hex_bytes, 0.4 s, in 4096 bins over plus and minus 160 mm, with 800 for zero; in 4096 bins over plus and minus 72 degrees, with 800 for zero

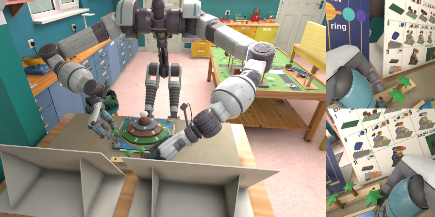R -215 575 717, 70 63 -34, -49 7 -87, 0, tips 21 44 153, 24 71 155, 9 55 79. L -53 580 612, -67 64 38, 45 -7 89, 9, tips 21 -37 153, 24 -79 155, 9 -54 92. Base. Camera 648, 0 52 85, 100 0 0

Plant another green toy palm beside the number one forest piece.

7F480780D7FC8037FBFFF8008008008008008008008008007F07FA82780F7FC7F0EF07FC7F48087F380C801800800800800800800
